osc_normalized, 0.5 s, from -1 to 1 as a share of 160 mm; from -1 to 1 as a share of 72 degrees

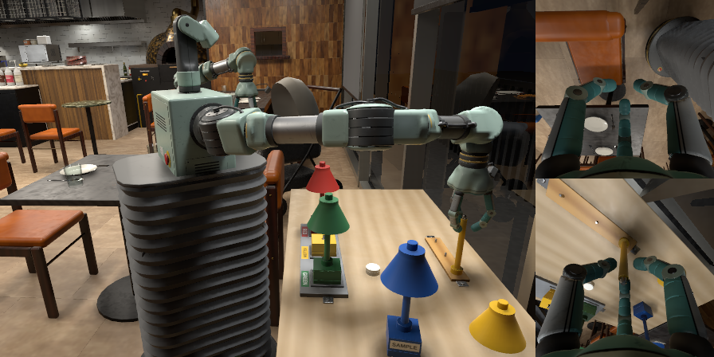R 529 -550 145, 0 0 -100, -39 -92 0, 29, tips 0 -22 146, 20 11 146, -20 11 146. L 354 378 289, 0 0 -100, -2 -100 0, 29, tips 0 23 146, 20 -11 146, -19 -11 146. Base. Camera -249 -1108 559, 40 86 -32, 90 -43 -3

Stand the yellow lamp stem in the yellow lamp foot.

[0.000, 0.000, 0.000, 0.000, 0.000, 0.000, 0.82, 0.000, 0.054, 0.000, -0.039, -0.019, 0.001, 0.035, -0.019, 0.001, 0.000, 0.000, 0.000, 0.000, 0.000, 0.000, 0.59, 0.000, 0.000, 0.000, 0.000, 0.000, 0.000, 0.000, 0.000, 0.000, 0.000, 0.000, 0.000]
